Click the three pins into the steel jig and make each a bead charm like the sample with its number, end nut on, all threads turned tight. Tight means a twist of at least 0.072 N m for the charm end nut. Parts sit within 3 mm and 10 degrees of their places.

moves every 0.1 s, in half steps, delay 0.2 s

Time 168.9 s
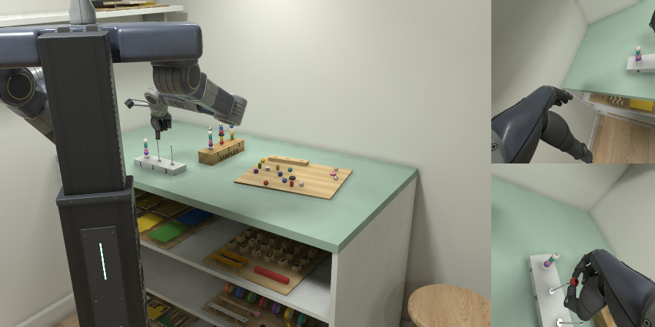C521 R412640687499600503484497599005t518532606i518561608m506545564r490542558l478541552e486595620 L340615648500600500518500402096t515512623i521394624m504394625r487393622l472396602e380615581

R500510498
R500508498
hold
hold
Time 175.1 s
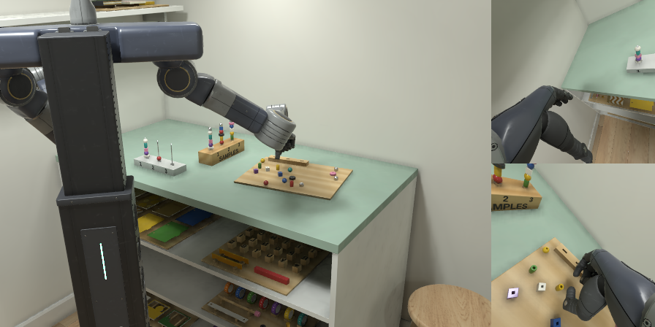C521 R528656672501600504526496597010t517529607i518565608m506544574r490540566l478539559e518596567 L340615648500600500518500402096t515512623i521394624m504394625r487393622l472396602e380615582

R496538499e491512507
R498528498
R497514496
hold
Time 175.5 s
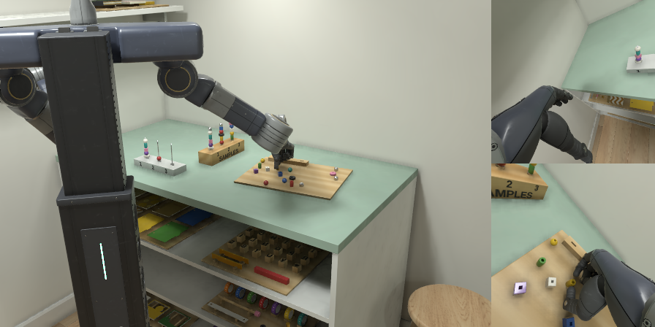C521 R527666672501600503526497597010t517529607i518565608m506544574r490540566l478539559e516599568 L340615648500600500518500402096t515512623i521394624m504394625r487393622l472396602e380615582

R500496498
Rt500505499i500496500
Ri500495500
hold
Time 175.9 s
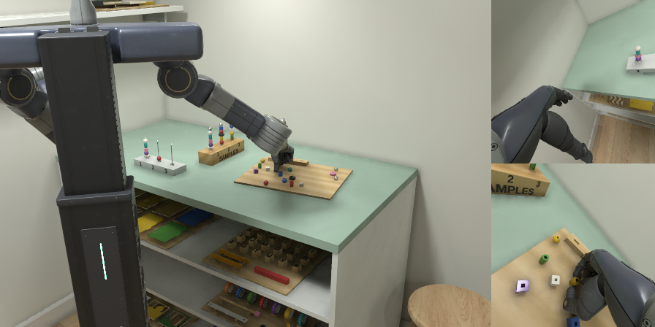C521 R527668672501600503526497597010t517529607i518565608m506544574r490540566l478539559e516600568 L340615648500600500518500402096t515512623i521394624m504394625r487393622l472396602e380615582

Rt500502500i501495500
Ri501495500
Rt500498500i500499500
Rt500500498i500499498m500500499r500500499
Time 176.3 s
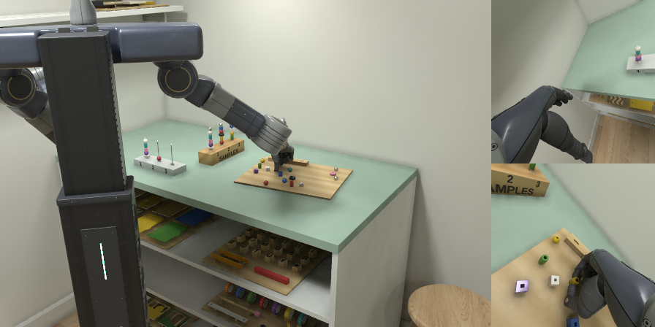C521 R527668672501600503526497597003t517534606i518560608m506544574r490540566l478539559e516600568 L340615648500600500518500402096t515512623i521394624m504394625r487393622l472396602e380615582

Rt501502498i500498498m500500497r500500497l501500497
hold
Rt501503499i501497499m500500497r500500497
Ri501496499m500500497r500500497l501501498
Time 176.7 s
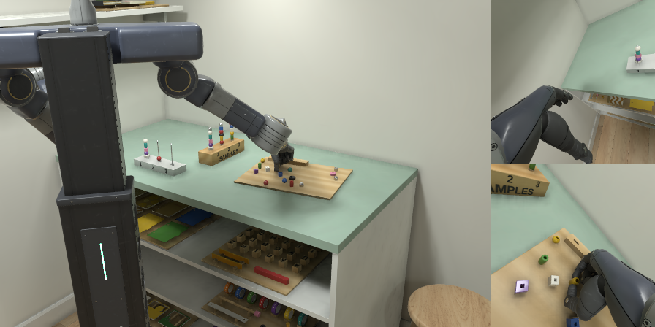C521 R527668672501600503526497597003t518534605i518559607m507544572r490540564l479539558e516600568 L340615648500600500518500402096t515512623i521394624m504394625r487393622l472396602e380615582

Rm500500497l501501498
Rt500503500m500500497r500500497l500501498
R498494498t500503499m500500497r500501498l500500498
R498478498
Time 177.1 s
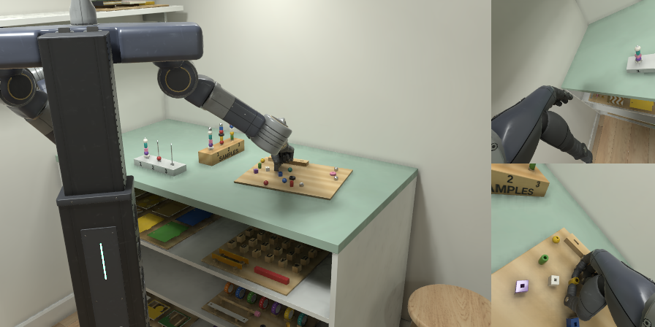C521 R527668672501600503526497597002t518534605i519558608m507544568r490540561l479540555e516600568 L340615648500600500518500402096t515512623i521394624m504394625r487393622l472396602e380615582

R494458499m500501498r500501498l500501498
R482446501500498500500
R464444503500496500500
R442450507500494500500m500500499r499502499e507488505
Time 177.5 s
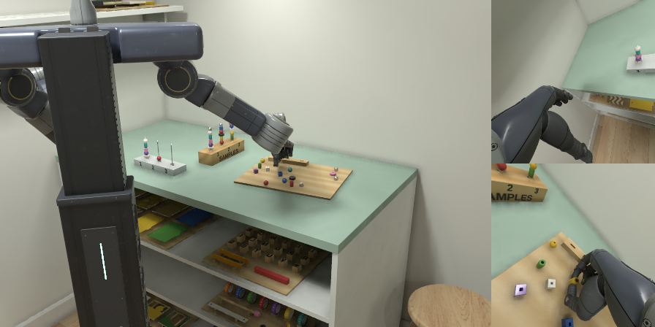C521 R526662672501600503526497597002t518534606i519558608m507545565r490541558l479540553e517599568 L340615648500600500518500402096t515512623i521394624m504394625r487393622l472396602e380615582

R423458509500490500500e504492512
R409462512500490500500e501496518
R405462512500490500500e498498527
R402460510500490500500e497498533
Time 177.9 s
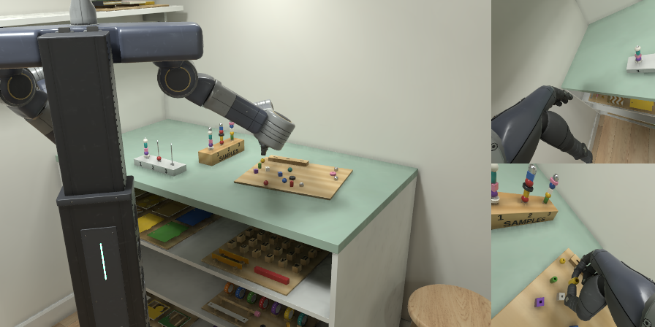C521 R512652674501600503520497598002t518534606i519558608m507545564r490543557l478541552e518596568 L340615648500600500518500402096t515512623i521394624m504394625r487393622l472396602e380615582

R402460510500490500500e496498539
R403460512500488500500e495496545
R403460512500488500500e492494552
R403460512500490500500e490492556
